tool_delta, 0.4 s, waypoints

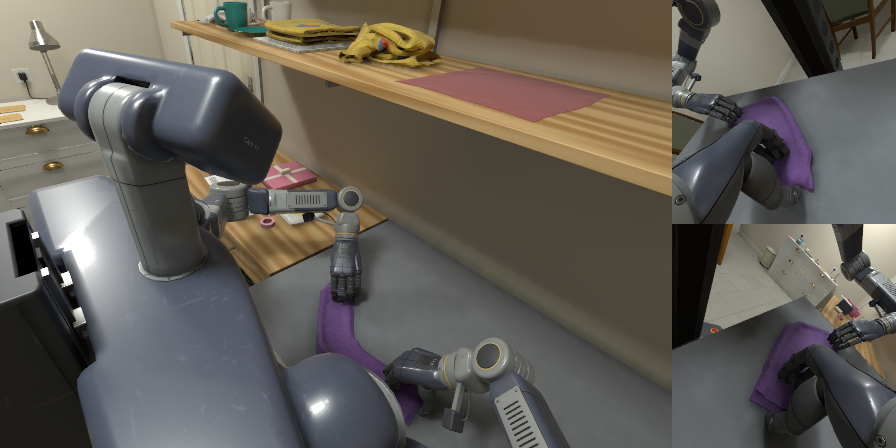R 158 679 390, -5 100 4, -81 -7 59, 49, tips 15 6 124, 21 70 126, 4 71 126, -13 69 122, -28 69 109. L 28 679 677, 0 100 -7, 5 7 100, 45, tips 15 -10 124, 21 -70 125, 4 -70 125, -13 -69 122, -28 -69 109. Base. Camera 1495, 2 57 82, 100 -4 0

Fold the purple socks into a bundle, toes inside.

R500506506498500500481t500503500i500491499m500491500r500492500l500492500 L500494505502500500481t500497500i500509500m500508500r500508500l501508500 B500500500
